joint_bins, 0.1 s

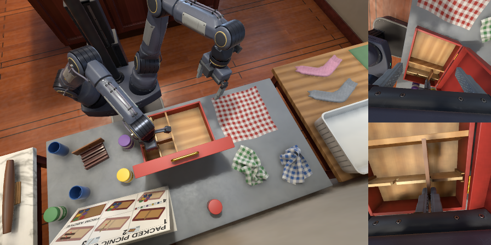R joints -62 62 -43 69 21 72 115, 467 120 879, 0 0 -100, 100 0 0, 5. L joints -1 5 -22 68 -5 102 -98, 380 406 1112, 6 -20 -98, 96 26 0, 110. Torso joints 409. Base. Camera 745 204 1730, -37 10 -93, 30 95 -2

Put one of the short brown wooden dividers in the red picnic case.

128 128 128 129 128 127 128 0 128 128 128 128 128 128 128 255 128 128 128 128
